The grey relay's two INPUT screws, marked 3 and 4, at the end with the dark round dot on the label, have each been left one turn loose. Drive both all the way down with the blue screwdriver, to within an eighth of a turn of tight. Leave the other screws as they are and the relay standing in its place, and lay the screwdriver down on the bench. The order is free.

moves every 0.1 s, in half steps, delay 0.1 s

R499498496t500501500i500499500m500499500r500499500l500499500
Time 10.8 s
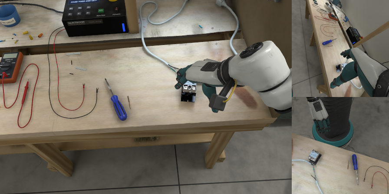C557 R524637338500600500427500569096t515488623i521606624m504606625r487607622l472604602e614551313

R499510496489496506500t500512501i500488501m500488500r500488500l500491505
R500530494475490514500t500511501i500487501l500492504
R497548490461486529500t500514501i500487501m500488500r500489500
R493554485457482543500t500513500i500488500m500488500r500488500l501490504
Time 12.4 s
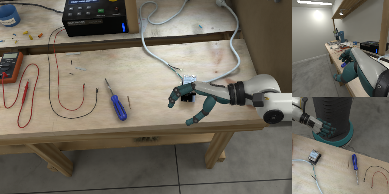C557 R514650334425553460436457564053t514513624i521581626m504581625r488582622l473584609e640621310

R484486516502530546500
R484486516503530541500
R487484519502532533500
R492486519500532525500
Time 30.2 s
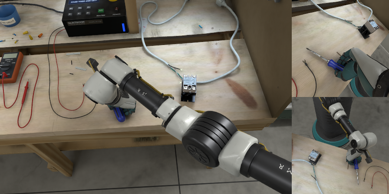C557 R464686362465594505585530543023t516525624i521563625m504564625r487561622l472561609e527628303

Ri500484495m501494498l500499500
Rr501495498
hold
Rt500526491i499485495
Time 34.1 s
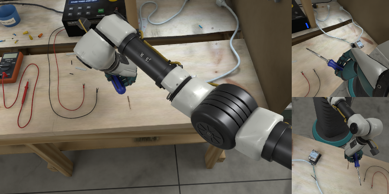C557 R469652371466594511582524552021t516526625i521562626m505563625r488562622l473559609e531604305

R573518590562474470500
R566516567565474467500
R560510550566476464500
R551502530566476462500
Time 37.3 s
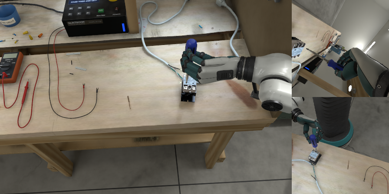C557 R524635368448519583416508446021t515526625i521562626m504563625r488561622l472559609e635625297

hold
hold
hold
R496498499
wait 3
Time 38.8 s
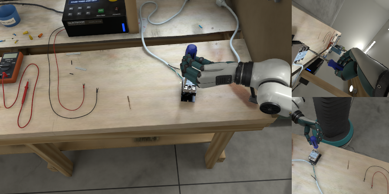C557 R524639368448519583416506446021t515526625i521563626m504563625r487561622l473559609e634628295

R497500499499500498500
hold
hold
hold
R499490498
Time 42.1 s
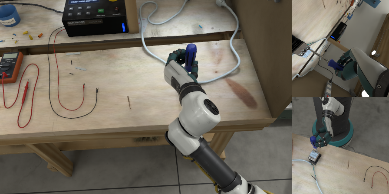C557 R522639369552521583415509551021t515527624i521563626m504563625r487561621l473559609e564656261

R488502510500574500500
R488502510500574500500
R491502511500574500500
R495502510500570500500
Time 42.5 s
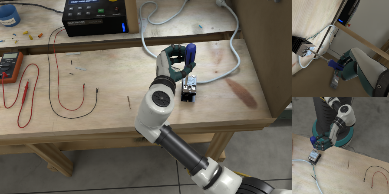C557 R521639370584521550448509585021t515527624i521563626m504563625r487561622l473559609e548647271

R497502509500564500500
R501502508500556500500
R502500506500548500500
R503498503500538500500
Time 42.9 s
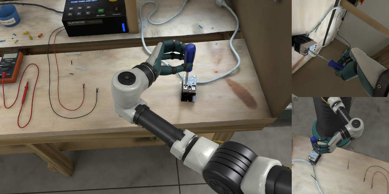C557 R521640371597520513485509598021t514527624i521563626m504563625r487561622l473559609e536631287

R502494499
R503490497
R503484495
R500480494500496500500
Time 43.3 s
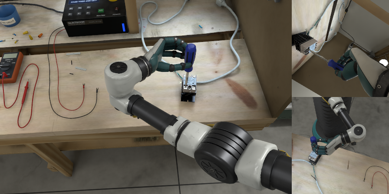C557 R521639371598520501497509600021t515527625i521563626m504563625r487561622l473559609e532621293

R499482492500482500500
R499488490500466500500
R502492487500452500500
R501492485500444500500
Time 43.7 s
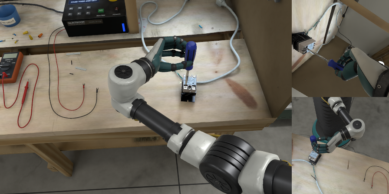C557 R521637371597521515483509598021t515527625i521563626m504563625r487561622l473559609e535628289

R503492482500440500500
R505492484500432500500
R509494482500426500500
R512494484502420499500
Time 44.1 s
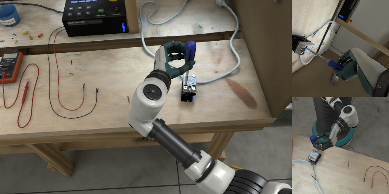C557 R521637370583522552445510583021t515527625i521563626m504563625r487561622l473559609e545644274

R514494483502416499500
R514494485502418499500
R515494489502424499500
R514494491502426499500
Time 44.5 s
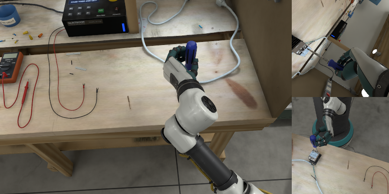C557 R522637369545522587411510544021t515527625i521563626m504563625r487561622l473559609e561655262

R513494494500430500500
R511494494500434500500
R511496496500436500500
R512498498500438500500
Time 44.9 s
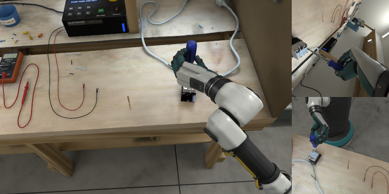C557 R523636368503520598400510501021t515527625i521563626m504563625r487561622l473559609e585658266

R510500499497442499500
R511500501497442499500
R509500501497448499500
R509500503497456499500
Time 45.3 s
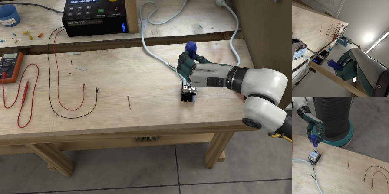C557 R524636367465521591408510463021t515527625i521563626m504563625r487561622l473559609e619645284

R506500505500470500500
R502500506500484500500i500486495m499496499r502494497
R499502503
hold
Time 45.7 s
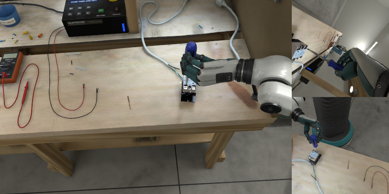C557 R524637368449521584416509447021t515526625i521563626m504563625r488561621l473559609e634628296

Rm500497499r501495498
hold
hold
R500500500498500501500
R498504501497500503500
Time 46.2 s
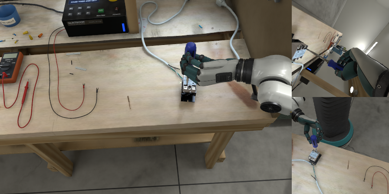C557 R524637368449521584416509447021t515527625i522562626m503563626r489562621l473559609e634627296

R498508501
R497508499r500496498l499500500
R499508498
R499508498
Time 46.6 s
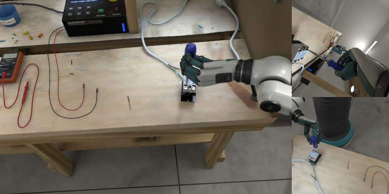C557 R524639368449522583416507447021t515527625i522563626m503563626r489562621l473559609e633628296

hold
R500504500
hold
hold
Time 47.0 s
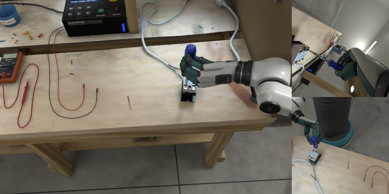C557 R524639368449521583416507446021t515527624i521563626m503564626r488562621l473560609e633628295

hold
R497504499499510498500
R495504497499522498500
R490504495499536498500
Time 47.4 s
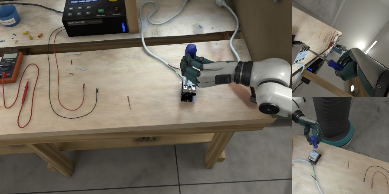C557 R524639368451521585414507449021t515527624i521563626m503564626r488562621l473560609e633629294

R488502495499546498500
R487502498500554500500t501525492m500496499r500497499l501499500
R487502500500562500500
R485504500499564498500
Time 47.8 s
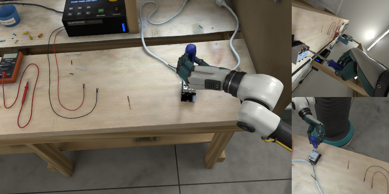C557 R524639368478521595403507476021t515527624i521563626m503564626r488563621l473559609e615648280

R485504500497568499500
R485504500497568499500
R486504502499570498500
R486504502499568498500
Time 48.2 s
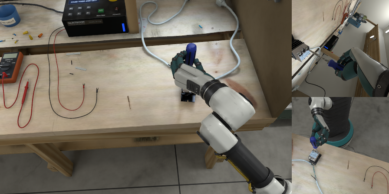C557 R523639369519521596402507518021t515527624i521563626m503563626r488563621l473559609e583658264

R485504505499570498500
R485504507499572498500
R486504509499574498500
R488504508500574500500
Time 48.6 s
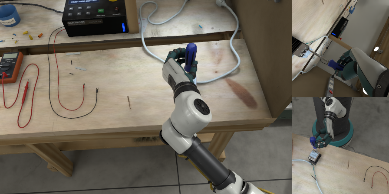C557 R522640370559521578420507559021t514527624i521563626m503563626r488563621l473559609e561655262

R490502509500576500500m501495498l499500500
R493502511500576500500
R495502510499570498500
R497502509500564500500
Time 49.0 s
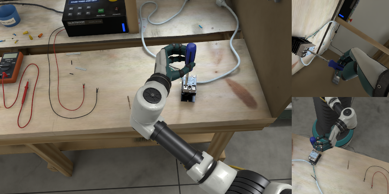C557 R521640371591521537461507592021t514527624i521562626m503563626r488563621l473560609e543641279

R498502507500558500500
R500500506500550500500
R501500504498542501500
R502496499498526501500
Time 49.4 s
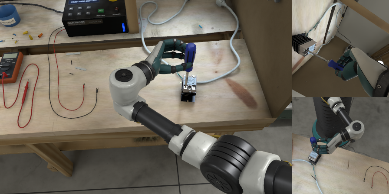C557 R521640372598520505493507600021t514527624i521562626m503563626r488563621l473560609e533624292

R503490497t503525492r500497499l500499500
R503486495
R503480495501500502500
R500480494501486502500
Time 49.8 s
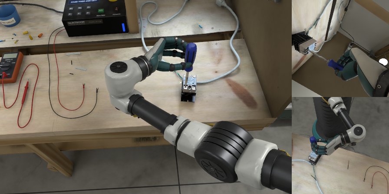C557 R522639371598520501498508600021t515527625i522562626m503563626r488563621l473559609e532621293

R499486490501470502500
R500492485500454500500
R501492485502448499500
R503490484502444499500
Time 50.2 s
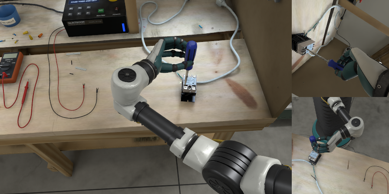C557 R521637371595522521477508597021t515527625i522562626m503563626r488563621l473559609e536631287

R505492484502436499500
R507494483499428498500
R509496482499422498500
R512494484500418500500
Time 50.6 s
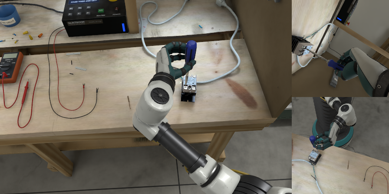C557 R521637370578522559439508579021t515527625i522562626m503563626r488563621l473559609e547646272

R514494485503418501500
R515494487503422501500
R514494491503428501500
R513492494500432500500
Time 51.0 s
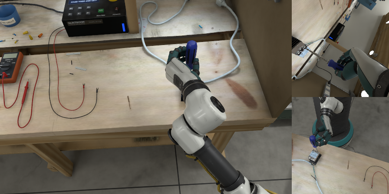C557 R523636369533521592406507532021t515527625i522562626m503563626r488563621l473559609e570657261

R511494494500436500500
R511496494500436500500
R511498496500438500500
R512498498499440498500t501525492i499487496r500498500l500498500
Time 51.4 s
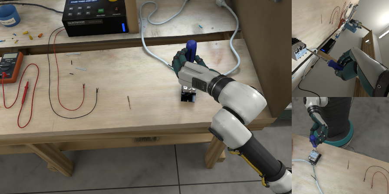C557 R523636368498521598400507496021t515527625i522562626m503563626r488563621l473559609e590658268

R510500499497442499500
R509500501497442499500
R509500503498450501500m501494498r500497499
R508500506498460501500
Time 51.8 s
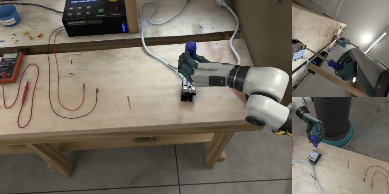C557 R524636368462521590409507459021t515527625i521563626m503563626r487563622l473558609e622643286

R506502505498476501500
R501500502499488498500
hold
hold
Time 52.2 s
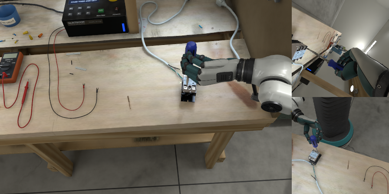C557 R524637368449521583416507446021t516527625i521563626m504563626r487563621l473558609e634626296

hold
R498502501503500503500
R498506501506500505500
R497510499
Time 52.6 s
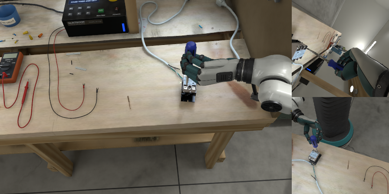C557 R524637368448520583416507446021t516527625i521563626m504563626r487563621l473558609e634626296

R497510499
R497510499
R499508498
R499506498
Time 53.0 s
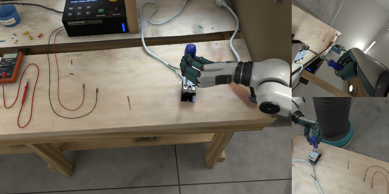C557 R524639368448518584416507446021t515527625i521563626m504563626r487563621l473558609e633629295

hold
hold
hold
R497504499499510498500
R495504497499522498500
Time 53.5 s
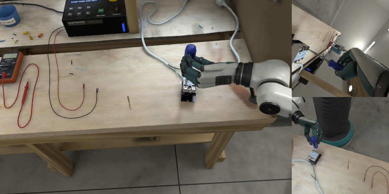C557 R524640368448518584416507446021t515527625i521563626m504563626r487563621l473558609e633629294

R491504497499534498500
R491504497498544501500
R489504497498552501500
R487504498500560500500
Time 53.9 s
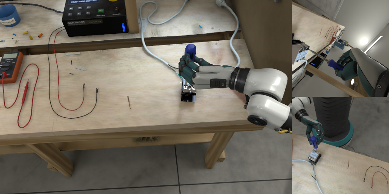C557 R524640368464518592408507462021t515527625i521563626m504563626r487563621l473558609e622643284

R485504500499564498500
R485504500497566499500
R485504500497566499500
R486504502497568499500
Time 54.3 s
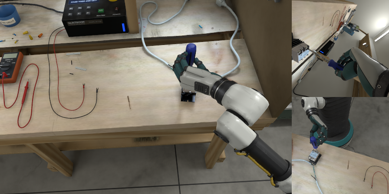C557 R523640369501518598400506500021t515527625i521563626m504563626r487563621l473558609e592658267

R486506502499568498500
R487506504499570498500t500525492m500494497l501498499
R485506505499572498500
R485504507499574498500
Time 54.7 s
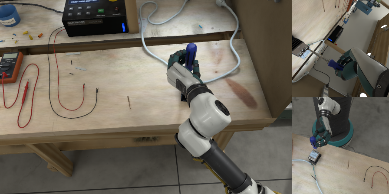C557 R522640369542518589409507542021t515527624i521563626m504563626r487563621l473558609e568657261

R486504509499576498500
R488504510500574500500
R491504511500576500500
R495504510500572500500
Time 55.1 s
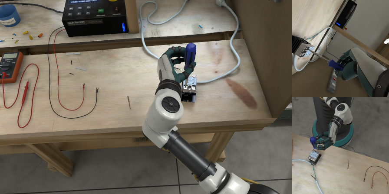C557 R521640370582518555444507582021t514527625i521562626m503563625r487563621l473558609e547645274

R497502509498564501500t503525492l500499500
R498502507498558501500
R500502506500550500500
R501502504500544500500
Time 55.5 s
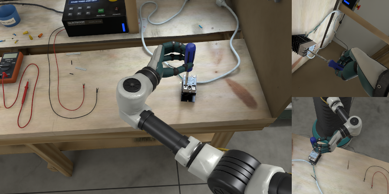C557 R521640371596518521477508597020t515527625i521562626m503563625r487563621l473558609e538634285

R503500501501530502500
R503500497
hold
R503500495498502501500
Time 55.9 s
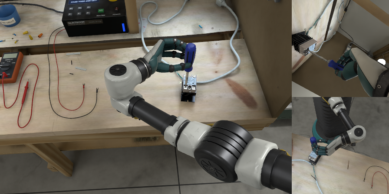C557 R521640372598518501497507600020t515527625i521562626m503563625r487562621l473558609e531620294

hold
hold
hold
R503496495
R503492495
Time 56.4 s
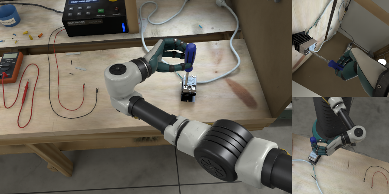C557 R521640372598518501498508600020t515527625i521562626m503563625r487562621l473557609e531620294

R503484495
R501480496501498502500
R502482493501486502500t499525492r501498500l500499500
R503488489500472500500
